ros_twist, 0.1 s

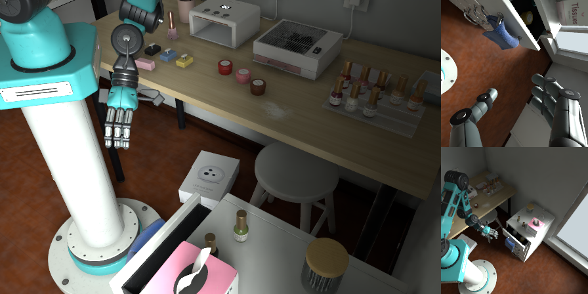R 203 -281 818, -22 -63 -75, -1 -76 65, 49, tips 0 -33 122, 19 31 123, 0 31 123, -19 31 123. Camera 325 -959 1389, 12 73 -68, 98 -18 -2

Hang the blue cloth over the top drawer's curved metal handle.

twist: {linear: {x: 0.001, y: 0.004, z: 0.027}, angular: {x: 0.00, y: 0.00, z: 0.00}}
gripper: {position: 0.050}
thumb: {thumb_x: 0.000, thumb_y: 0.000, thumb_z: 0.000}
index: {index_x: 0.000, index_y: 0.000, index_z: 0.000}
middle: {middle_x: 0.000, middle_y: 0.000, middle_z: 0.000}
ring: {ring_x: 0.000, ring_y: 0.000, ring_z: 0.000}
